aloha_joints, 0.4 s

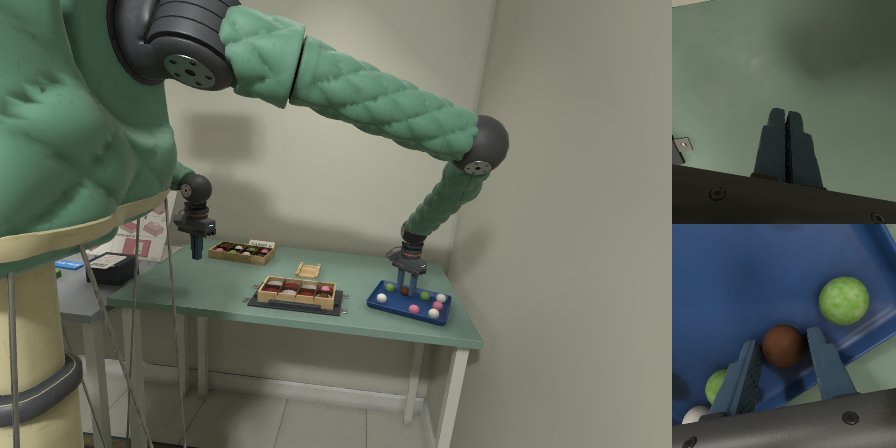R joints 62 66 -99 79 84 -54 55, 695 -649 25, 0 0 -100, 62 78 0, 38. L joints 74 29 -115 122 59 -72 87, 479 4 123, 0 0 -100, 26 97 0, 2. Torso joints 927. Base. Camera -492 -586 541, 95 16 -26, 19 -98 9
[1.284, 0.502, -2.002, 2.137, 1.021, -1.256, 1.518, 0.02, 1.077, 1.154, -1.721, 1.386, 1.458, -0.939, 0.955, 0.35, 0.927, 0.000, 0.000, 0.000]

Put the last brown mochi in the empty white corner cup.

[1.284, 0.502, -2.002, 2.136, 1.022, -1.256, 1.517, 0.05, 1.076, 1.152, -1.720, 1.382, 1.461, -0.939, 0.951, 0.31, 0.927, 0.000, 0.000, 0.000]
